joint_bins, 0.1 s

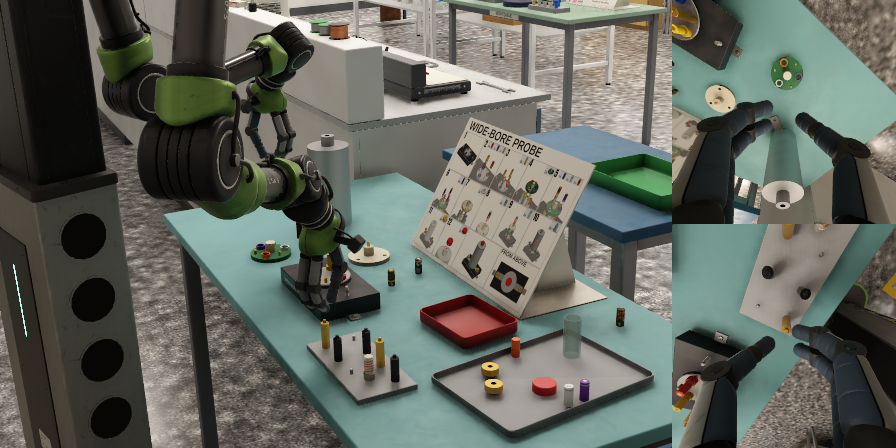R joints -35 -30 104 -18 -36 -152, 283 -105 860, 0 0 -100, -95 -31 0, 19, tips 0 -19 146, 12 17 147, -12 17 147. L joints 5 5 95 -41 -104 -89, 477 326 988, 0 0 -100, -26 97 0, 25, tips 0 22 146, 12 -20 147, -12 -20 147. Torso joints 816. Base. Camera -549 -1254 1511, 56 75 -34, 79 -61 -5

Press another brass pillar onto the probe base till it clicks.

128 128 128 128 128 128 37 128 128 128 128 128 128 128 128 128 128 128 128 128 128 128 50 128 128 128 128 128 128 128 128 128 128 128 128 128
